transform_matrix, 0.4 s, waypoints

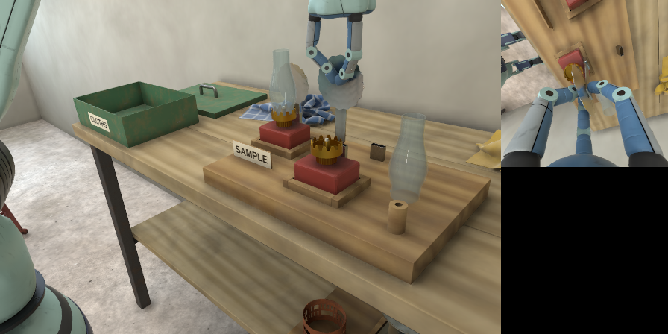R 491 -95 221, 0 1 -100, 70 -72 -1, 1, tips 0 -7 144, 11 7 146, -6 1 145. Base. Camera 47 -516 370, 48 76 -44, 82 -56 -8
matrix: 0.716 0.698 0.002 0.491 0.698 -0.716 0.010 -0.095 0.008 -0.006 -1.000 0.221; gripper: 0.001; thumb: 0.000 -0.007 0.144; index: 0.011 0.007 0.146; middle: -0.006 0.001 0.145
base: 0.000 0.000 0.000

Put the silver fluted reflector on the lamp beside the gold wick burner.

matrix: 0.717 0.698 0.002 0.492 0.697 -0.717 0.010 -0.096 0.008 -0.006 -1.000 0.217; gripper: 0.035; thumb: 0.000 0.018 0.125; index: -0.024 -0.014 0.113; middle: 0.027 -0.016 0.112
